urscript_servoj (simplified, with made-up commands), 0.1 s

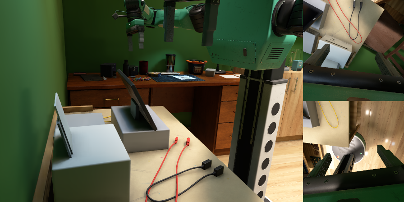R joints 55 88 -44 134 -77 90 -129, 380 -364 273, 3 18 -98, -8 -98 -18, 110. L joints 108 46 -96 89 -78 97 -137, 634 287 353, 0 0 -100, 0 100 0, 110. Torso joints 683. Camera 988 694 372, -53 -80 -28, -84 55 4
right: servoj([0.9621, 1.5358, -0.7655, 2.3328, -1.3443, 1.5724, -2.2533])
right: rq_move(0)
left: servoj([1.8799, 0.8015, -1.6672, 1.5490, -1.3600, 1.7010, -2.3906])
left: rq_move(0)
set_torso([0.683])

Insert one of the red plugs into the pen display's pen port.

right: servoj([1.1782, 1.4045, -1.0185, 2.3210, -1.3822, 1.5229, -2.1390])
